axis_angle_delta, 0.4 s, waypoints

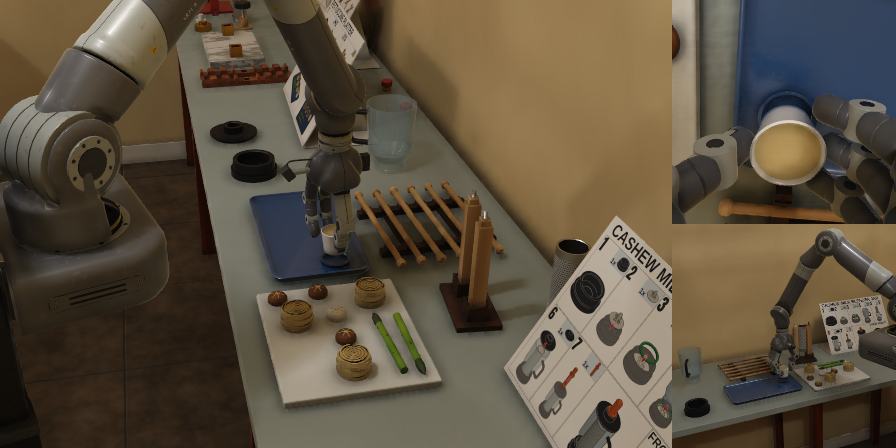R 564 216 875, 0 0 -100, 18 98 0, 47, tips 0 -33 175, 30 28 177, 0 37 178, -30 28 177. Base. Camera -104 -1016 1672, 42 77 -49, 88 -48 0

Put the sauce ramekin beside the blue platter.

position: 0.1 0.1 -2.2; rotation: 0.18 -0.91 0.37 0.2; gripper: 3.2; thumb: 0.0 0.6 -0.2; index: 0.0 -0.1 0.0; middle: 0.0 -1.0 -0.2; ring: 0.0 -0.1 0.0
base: 0.0 0.0 0.0
